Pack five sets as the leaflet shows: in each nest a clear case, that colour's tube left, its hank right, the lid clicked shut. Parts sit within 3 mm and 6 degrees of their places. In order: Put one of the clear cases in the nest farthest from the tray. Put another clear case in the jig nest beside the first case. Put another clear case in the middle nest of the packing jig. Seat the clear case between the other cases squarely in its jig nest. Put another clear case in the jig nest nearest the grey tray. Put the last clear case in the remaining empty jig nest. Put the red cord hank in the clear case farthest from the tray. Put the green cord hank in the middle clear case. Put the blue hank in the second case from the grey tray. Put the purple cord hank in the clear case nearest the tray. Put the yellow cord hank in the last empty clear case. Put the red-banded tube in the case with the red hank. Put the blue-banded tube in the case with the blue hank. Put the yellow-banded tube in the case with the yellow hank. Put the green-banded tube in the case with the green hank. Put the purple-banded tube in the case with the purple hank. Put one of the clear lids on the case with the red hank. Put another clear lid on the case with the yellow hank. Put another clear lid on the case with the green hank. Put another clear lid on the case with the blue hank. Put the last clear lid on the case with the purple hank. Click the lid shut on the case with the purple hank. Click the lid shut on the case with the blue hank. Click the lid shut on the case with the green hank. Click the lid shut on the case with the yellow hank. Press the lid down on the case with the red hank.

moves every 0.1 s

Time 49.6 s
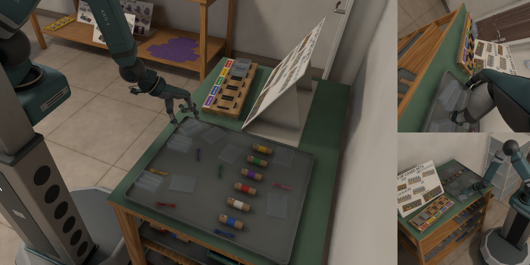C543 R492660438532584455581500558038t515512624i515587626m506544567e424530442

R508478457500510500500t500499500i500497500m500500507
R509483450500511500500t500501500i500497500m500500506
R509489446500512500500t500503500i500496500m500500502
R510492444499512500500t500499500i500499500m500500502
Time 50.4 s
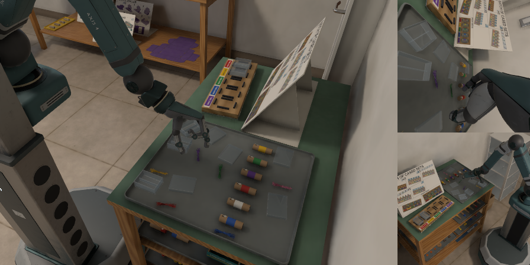C543 R499651397517584448595500531036t515512624i515582625m506543574e420529427

R509506444499510500500
R509509445499509499500
R508513447499509499500
R507518451499508500500
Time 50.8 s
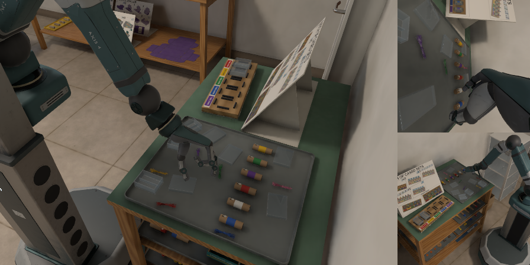C543 R502655375510583446598500518036t515512624i515582625m506543574e425536417

R505523464500505500500
R503525479499503500500
R501520491
R500514497500501500500
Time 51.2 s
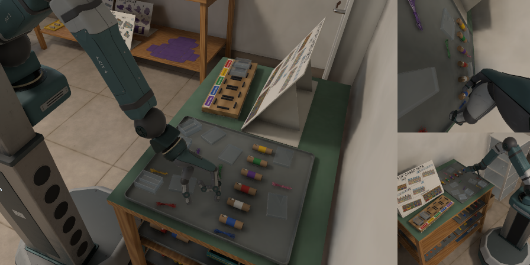C543 R504664365507583445599500513036t515512624i515582625m506543574e429544410

R500507499503503500500
R500503500506506500500
R501500499508507500500
R501499499509508500500
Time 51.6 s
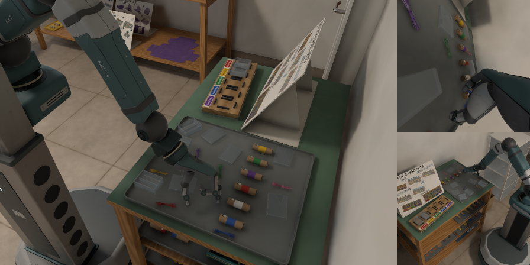C543 R504666365504587451600499506036t515512624i515582625m506543574e430545410

R501499499509508500500
R501499499509508500500
R501499498510510500500
R500499498512513499500
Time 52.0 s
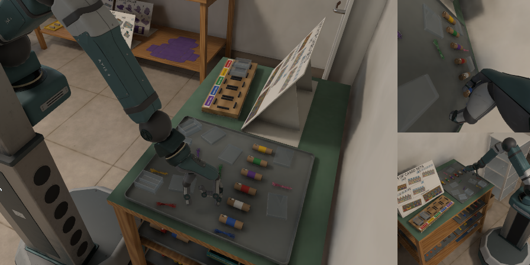C543 R504666365498593463600500494036t515512624i515582625m506543574e430545409

R500499498513515498500
R500499498512515498500
R500499497512515497500
R500499497511515497500
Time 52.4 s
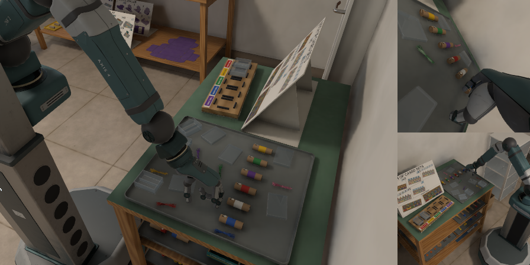C543 R504666364495598480596500473036t515512624i515582625m506543574e429546408

R499500498511516496500
R499500498510515496500
R500500499506509497500
R500500499502503499500
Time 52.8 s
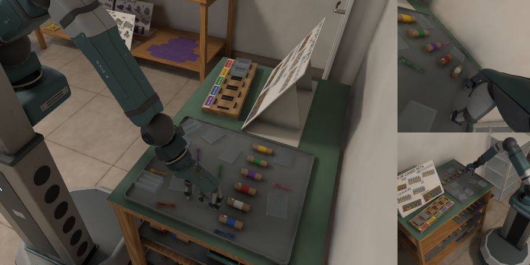C543 R504666364497600494589500455036t515512624i515582625m506543574e429546407

R500500500
hold
R500500500501501499500
R500500500504506497500
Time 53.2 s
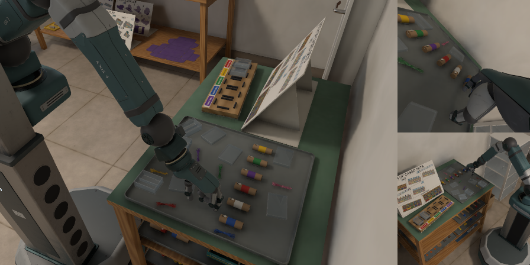C543 R504666364498600496588500453036t515512624i515582625m506543574e429546407

R499500499507512496500
R498500498508514495500
R498500498508514494500
R499500499507512495500
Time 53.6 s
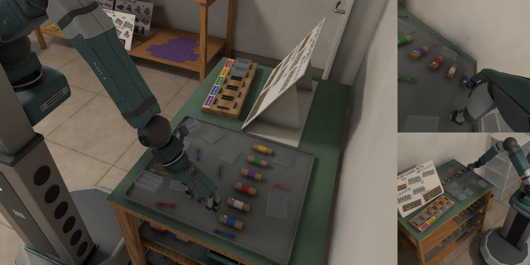C543 R504666364506600506578499437036t515512624i515582625m506543574e428546406

R499500499506510495500
R499500499505509496500
R498500499504508496500t500494500i500506500
R499499499503505497500t500492500i500508500
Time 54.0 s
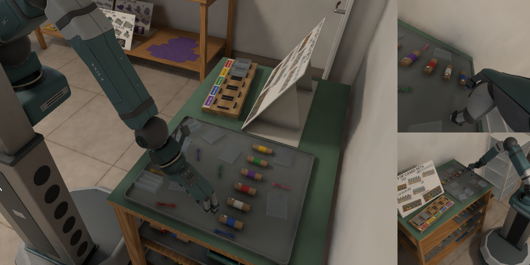C543 R504666364513598512569500428041t515509624i515586626m506543574e428546406

Ri500506500
R500500500
R500500500500500500500
hold
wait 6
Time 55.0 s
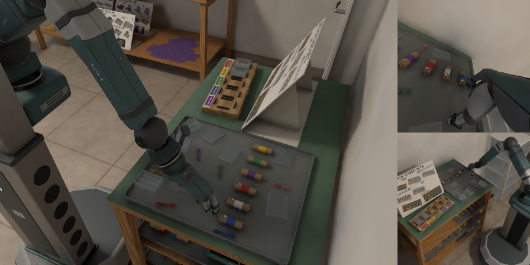C543 R504666364513598512569500427048t515504624i515589626m506543574e428546406

R500489500
R500477499499499501500
R499471490495494503500
R499473479490488506500t500497500i500503500
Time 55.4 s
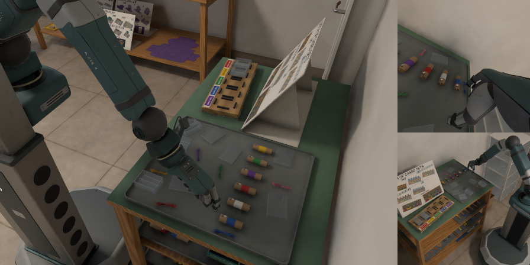C543 R503657361510599509573498431048t515504624i515590626m506543574e425542407

R500481473487483509500
R500490472486481510500
R499500474487482510500
R499504477488484509500
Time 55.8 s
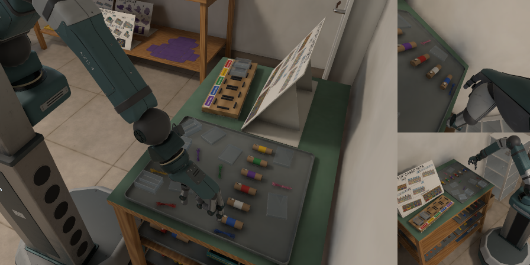C543 R503654350496599491588499452052t515501624i515592626m506543574e424542404

R499507483492489506500
R499508489495494503500
R499506494
R499503496499499501500
